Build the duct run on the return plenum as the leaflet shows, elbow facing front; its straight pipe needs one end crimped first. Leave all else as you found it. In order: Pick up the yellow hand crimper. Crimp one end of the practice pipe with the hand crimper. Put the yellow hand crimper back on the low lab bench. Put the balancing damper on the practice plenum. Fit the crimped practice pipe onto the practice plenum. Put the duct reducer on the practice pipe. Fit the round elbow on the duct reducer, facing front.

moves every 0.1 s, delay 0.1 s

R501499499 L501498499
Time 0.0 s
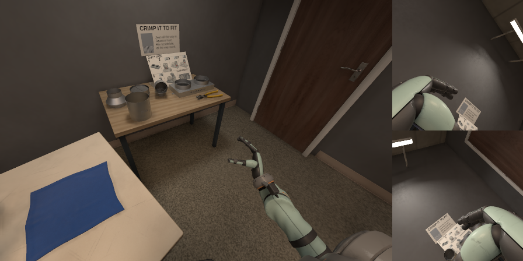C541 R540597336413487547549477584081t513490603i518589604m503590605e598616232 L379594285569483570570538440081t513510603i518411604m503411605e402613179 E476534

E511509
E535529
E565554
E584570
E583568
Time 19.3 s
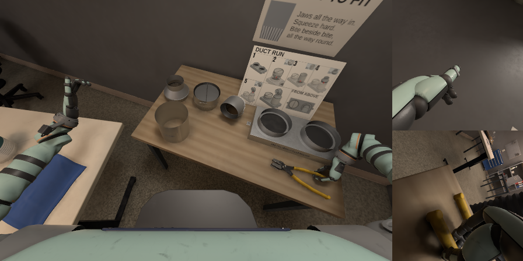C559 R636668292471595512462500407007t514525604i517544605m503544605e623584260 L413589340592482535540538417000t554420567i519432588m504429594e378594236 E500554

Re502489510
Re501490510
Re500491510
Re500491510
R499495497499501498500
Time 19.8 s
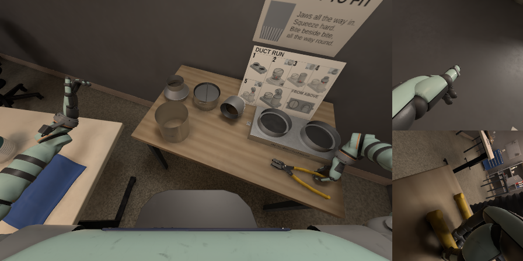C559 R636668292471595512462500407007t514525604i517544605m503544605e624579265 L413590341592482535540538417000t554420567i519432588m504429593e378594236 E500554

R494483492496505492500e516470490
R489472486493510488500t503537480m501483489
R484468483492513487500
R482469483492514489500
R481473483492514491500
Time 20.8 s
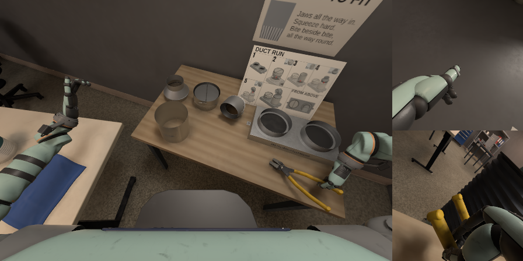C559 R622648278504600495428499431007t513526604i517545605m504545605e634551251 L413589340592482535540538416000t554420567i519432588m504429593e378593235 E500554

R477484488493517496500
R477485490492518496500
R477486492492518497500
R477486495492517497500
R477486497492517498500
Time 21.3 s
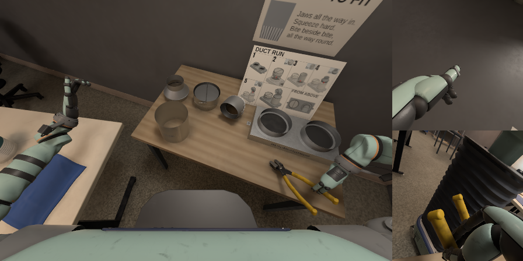C559 R610641272509597479409499458007t513526604i517545605m504545605e634545247 L413589340592482535540538417000t554420567i519432588m504429593e378593235 E500554

R478486499492518499500
R478487501491518499500t503536481i498478488
R478488502491517499500
R479488504492517500500
R481488506492518501500
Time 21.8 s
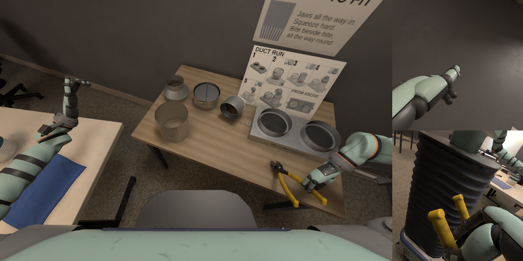C559 R597635271503592462401499490007t513526604i518545605m504545605e634542247 L413589340592482535540538417000t554420567i519432588m504429593e378593235 E500554

R482489507491518501500
R484489508491517502500
R485489510492517502500m501482488
R487490511492517502500
R488491511492517503500
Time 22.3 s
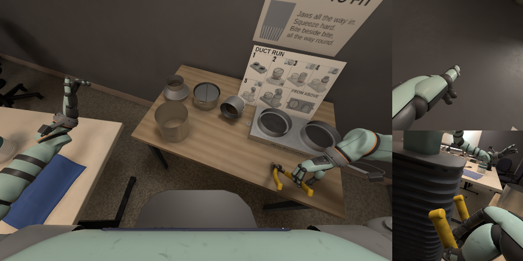C559 R588629275487585449403499523007t513526604i518545605m504545605e634543247 L413589340592482535540538416000t554420567i519432588m504429593e378593235 E500554

R490491512493517504500
R492491512493517505500
R494492512493518505500 L503498499499501500500
R496492512494518505500 L511498501495505499500
R498493512495517505500 L517497503492508498500
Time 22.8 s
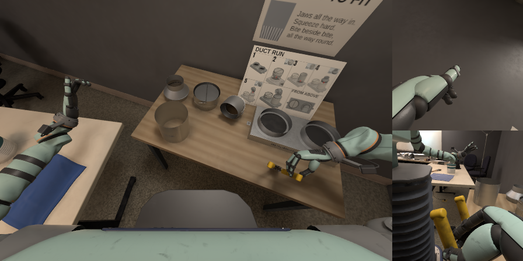C559 R582625282464575445415498553007t513526604i518545606m503544605e634543247 L413589340592483535539538416000t554420567i519432588m504429593e378593235 E500554

R500494511495517506500 L519497503491508498500
R502494511495517507500 L519497503491508498500
R504494511495517507500 L520497502492509498500
R504494510495517507500 L520497502492509498500
R504495510496517507500 L519497503491508498500
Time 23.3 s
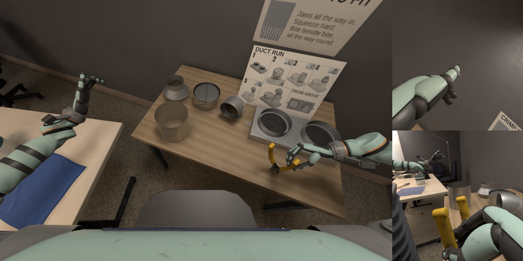C559 R581622289439564453437497578006t514526604i518545606m503544605e634543245 L424588342596483523526522406000t554420567i519432588m504429593e374587241 E500554

R504495510496517507500 L519497503491508498500
R504494510496517507500 L519497502491509498500
R503490510496516507500 L519497502491509499500
R501481508496514506500 L519497503491509499500
R493473508498510504500 L519497503491508498500
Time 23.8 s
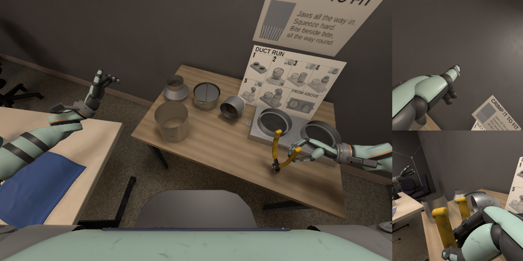C559 R583619296419550470465499594006t514526604i518546606m503544605e635543243 L435587344598482510511505401000t554420567i519432588m504429593e372581250 E500554

R477471509500505503500 L519498503492508498500
R464473512500501503500 L519498503492509498500
R459477513501500503500 L519497503491509498500
R457480514501500503500 L519497503491508499500
R457481514501500503500 L520497503491508499500
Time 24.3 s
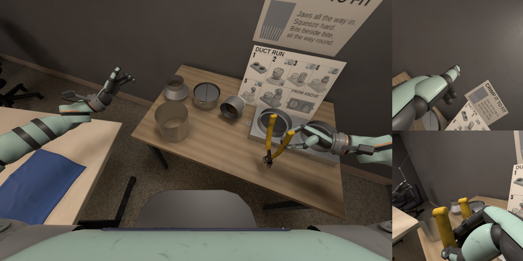C559 R569606303413544477474499597006t515526604i518546606m503543605e634538243 L446587346597478497494488401000t554420567i519432588m504429593e373575260 E500554

R457480514501500503500t500536481m501482488 L520497502491509499500
R457480513501500503500 L520497502492509498500
R457480514502500503500 L519497502492508498500
R457480514502500503500 L520497503491508498500
R457480514501500503500 L520497503491509498500e510489523
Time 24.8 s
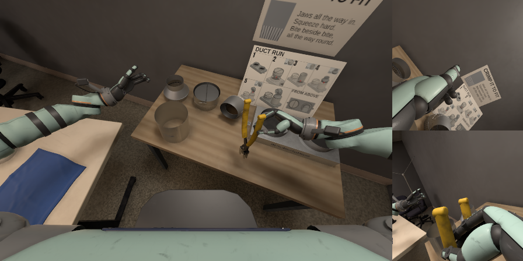C559 R546597311411540478474497597006t515526604i518546606m504543605e634546251 L457586347595473485478473406000t554420567i519432588m504429593e377571270 E500554

R457480514501500503500 L520497502492509499500e511486524
R457480514501500503500 L520497502492508499500e512487523
R457480514502500503500 L520497502491508498500e514488523
R456480513502500503500 L520498502491508498500e516489523
R456480514501500503500 L521497502492509499500e517490522
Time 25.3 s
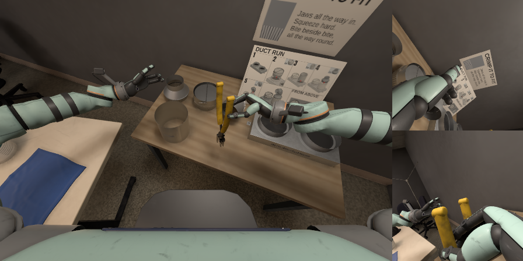C559 R522587319409535477474495596006t515526604i518546606m504543605e628555269 L469585349590465475462459417000t554420567i519432588m504429593e383565282 E500554

R457480514501500503500t499536481 L521497502492509499500e519490523
R457480514502500503500 L521497503491508498500e520490522
R464482512 L517497502492507499500e518492518
R480489505 L509498500e510496510
Le504499504
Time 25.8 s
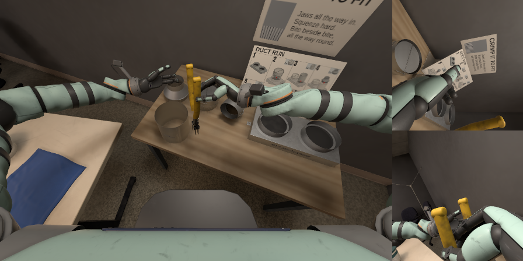C559 R500578326408531477474493596006t515526604i518545606m504543605e614559287 L479584351584457468448448432000t554420567i519432588m504429593e392560293 E500554

R500497498501500501500
hold
R500498499t498536481
hold
L500498499
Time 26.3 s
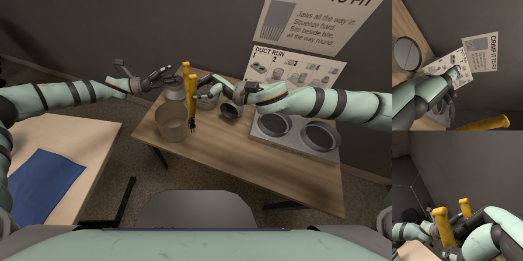C559 R498577327408531477474492596006t515526604i518546606m504543605e613560289 L480584351585458467448447433000t554420567i519432588m504429593e393559294 E500554

L500497498
hold
L500497498500500499500
hold
hold
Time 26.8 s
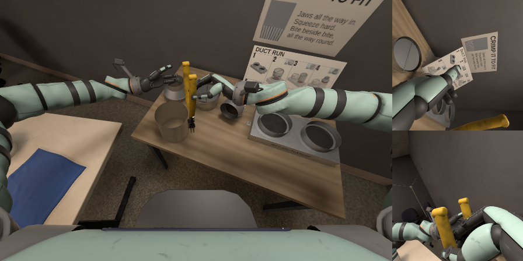C559 R498577327408531478474492596006t515526604i518545606m504543605e613560289 L480584351584457467447448433000t554420567i519432588m504429593e393559294 E500554

L515489493501503502500e508486509
L530479487502506503500e514472515
L534476485502505503500e516470515
Rt497536481i498478488m501482487 L532478484501504502500e515474512
L529481484e513478509
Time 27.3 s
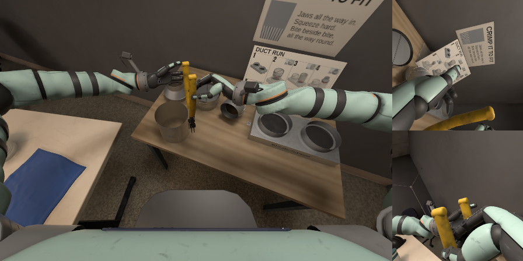C559 R498578327408531477474492596006t515526604i518545606m504543605e613560289 L490577346583460462445447435000t554420567i519432588m504429593e397550298 E500554

L525483484e511482507
L516486485e507487504
L507489488e501492500
L502493492e499497499
hold
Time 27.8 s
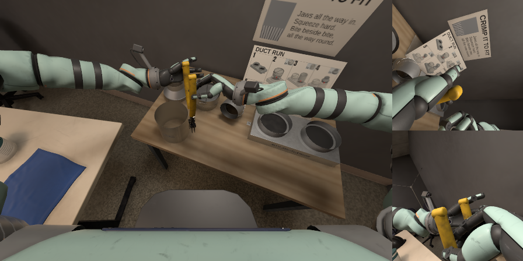C559 R498577327408531477474492596006t514526604i517546606m503543605e613560289 L501570339583461460444447436000t554420567i519432588m504429593e400541300 E500554

Lt499499500
Lt500499500i500507497m500507497
Li499516489m500518488
Li499519482m500522481
Li500503498m500503498
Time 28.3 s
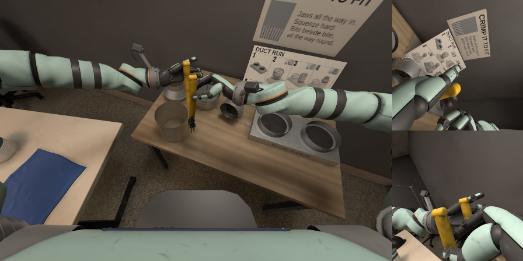C559 R498577327408531478474492596006t514525604i517545606m503543605e613560289 L501569339583461460444447436000t554419567i519444581m504442586e400541300 E500554

Li501502498m500503497
Li501503497m500503496
Li500504495m500505495
Li500504494m500505494
Li500504494m500504494
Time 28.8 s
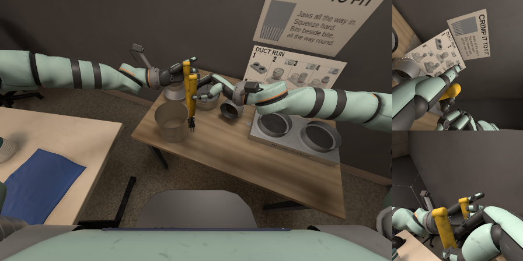C559 R498577327408531478474492596006t514525604i517545606m503543605e613560289 L501569339583461460444447436000t554419567i519451573m504450577e400541300 E500554

Rt496536481 L502498498
L503498498t500501500i500503495m500503494
L504499499i500502495m500503494
L504499499i500502495m500502494
L504499499i500502495m500502494
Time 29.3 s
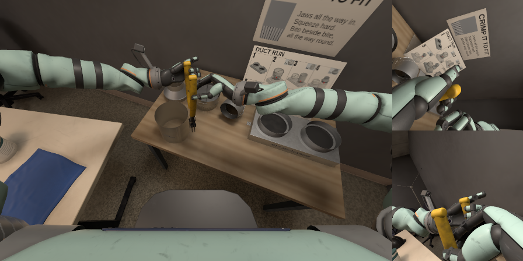C559 R498577327408531478474492596006t513525604i517545606m503543604e613560289 L502569339583461460444447436000t554420567i519456565m504455568e401541301 E500554

L503499499i500501495m500501494
L501499499i500501495m500501495
Li500501495m500501495
Li500501495m500500495
Li500501495m500500495
